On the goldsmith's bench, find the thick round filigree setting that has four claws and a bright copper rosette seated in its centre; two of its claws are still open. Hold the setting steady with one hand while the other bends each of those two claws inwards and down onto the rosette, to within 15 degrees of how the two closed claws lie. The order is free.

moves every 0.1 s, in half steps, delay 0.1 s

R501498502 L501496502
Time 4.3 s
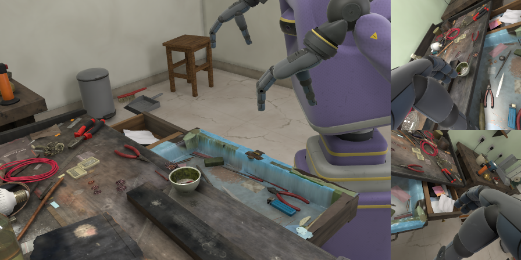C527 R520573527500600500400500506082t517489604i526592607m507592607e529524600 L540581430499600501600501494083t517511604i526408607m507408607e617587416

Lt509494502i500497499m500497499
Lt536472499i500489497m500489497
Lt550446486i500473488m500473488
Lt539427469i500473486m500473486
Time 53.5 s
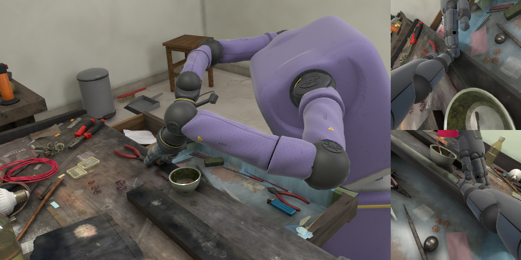C527 R484636478517596478442492419025t552588563i526630585m507630585e506596579 L474630440493598483556489418027t552412563i526369583m507369583e554603403

Rm500475520 Li500505506
Rm500476520 Li500506507
hold
Rm500476520 Li500507508
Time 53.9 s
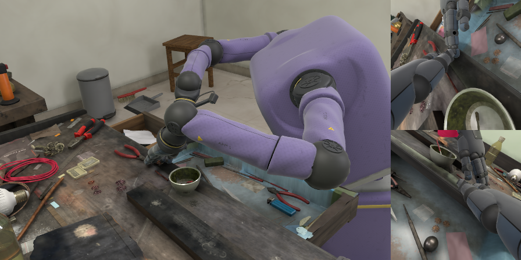C527 R484636478517596478442491419025t552588563i526629585m507629585e506596579 L474630440493598483555489417027t552412563i526369583m507369583e554603403

hold
hold
Rm500476519 Li500507508
hold
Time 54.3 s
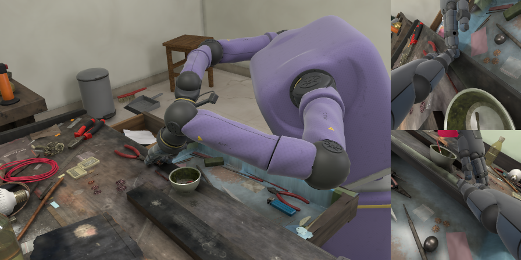C527 R484636478517596478442491419025t552588563i526629585m507629585e506596579 L474630440493598483555489417027t552412563i526369583m507369583e554603403

hold
Li500508508
Li500508509
hold
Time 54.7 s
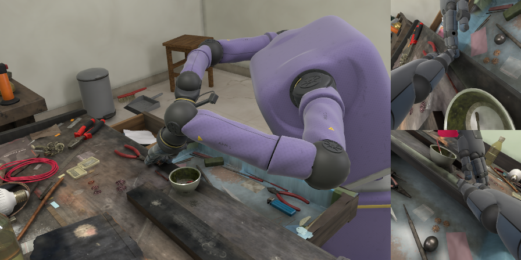C527 R484636478517596478442492419025t552588563i526629585m507629585e506596579 L474630440493598483555489417026t552412563i526370584m507370584e554603403

Rm500477519
hold
hold
Li500508509
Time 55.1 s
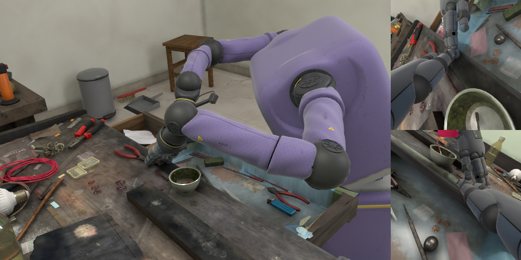C527 R484636478517596478442492419025t552588563i526629585m507629585e506596579 L474630440493598483555490417026t552412563i526370584m507370584e554603403

hold
R500530508
R500530508515504487500 L506510501
hold
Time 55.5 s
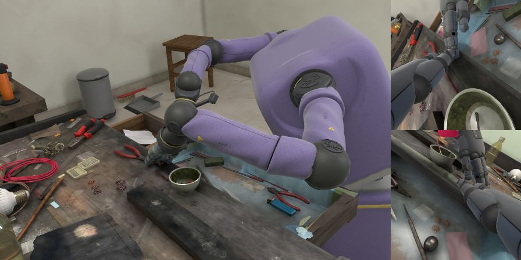C527 R484636478517596478442492419025t552588563i526629585m507629585e506596579 L474630440493598483555490417026t552412563i526370584m507370584e554603403

L508510502i500509509
hold
Rm500478519
hold
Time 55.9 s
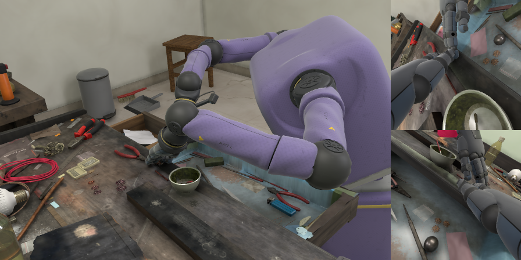C527 R484636478517596478442491419025t552588563i526629585m507629585e506596580 L474631440493598483555490417026t552412563i526370584m507370584e555603403

hold
hold
Li500509509
hold
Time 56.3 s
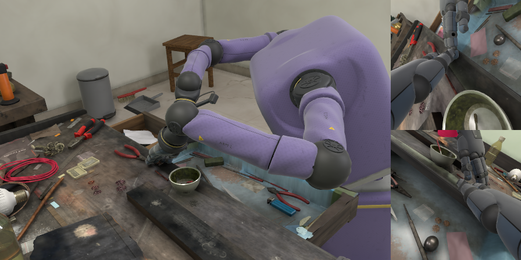C527 R484636478517596478442491419026t552588563i526630584m507630584e506596580 L474631440493598483555490417026t552412563i526370584m507370584e555603403

Li500509510
hold
hold
hold
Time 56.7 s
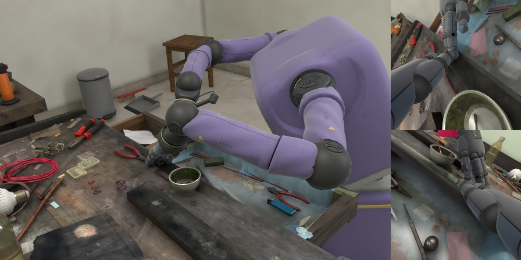C527 R484636478517596478442491419026t552588563i526630584m507630584e506596580 L474631440493598483555490417026t552412563i526370584m507370584e555603403

hold
hold
hold
hold
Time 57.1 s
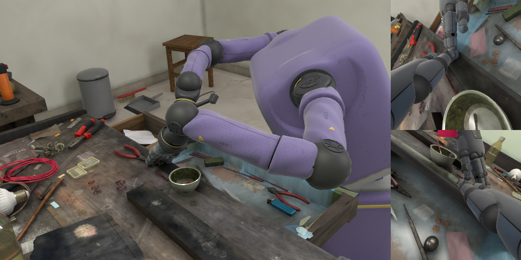C527 R484636478517596478442491419026t552588563i526630584m507630584e506596580 L474631440493598483555490417026t552412563i526370584m507370584e555603403

hold
hold
Rm500477519
hold
